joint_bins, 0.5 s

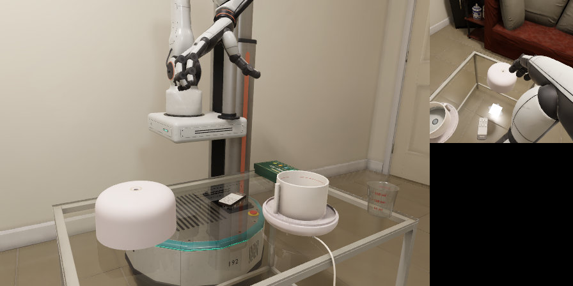R joints -89 -13 130 -55 53 103, 159 477 308, -15 40 -91, 99 10 -12, 136, tips 21 -41 157, 30 176 154, 5 179 154, -18 180 149, -42 173 124. Torso joints 286. Camera 599 1145 327, -51 -83 -22, -86 51 2

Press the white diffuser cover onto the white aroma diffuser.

201 137 144 224 41 82 255 128 128 128 128 126 129 128 126 130 128 128 128 128 128 128 128
